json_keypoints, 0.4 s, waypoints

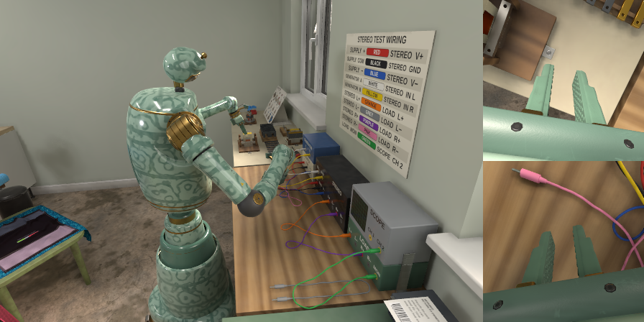R 404 -83 71, -18 37 -91, 91 42 -1, 23. L 444 505 160, 39 1 -92, 1 -100 -1, 23. Base. Camera 58 -1135 707, 19 89 -41, 97 -24 -7
{"right": {"points": [425.8, -127.4, 180.0, 385.1, -92.0, 70.8, 423.7, -73.9, 70.6]}, "left": {"points": [396.7, 503.3, 270.8, 443.9, 483.6, 160.2, 443.5, 526.6, 160.7]}, "base": [0.0, 0.0, 0.000]}

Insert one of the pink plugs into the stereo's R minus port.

{"right": {"points": [405.2, -68.1, 180.6, 352.5, -54.7, 71.5, 378.9, -21.2, 71.2]}, "left": {"points": [396.7, 503.3, 270.8, 444.0, 483.5, 160.2, 443.6, 526.5, 160.7]}}
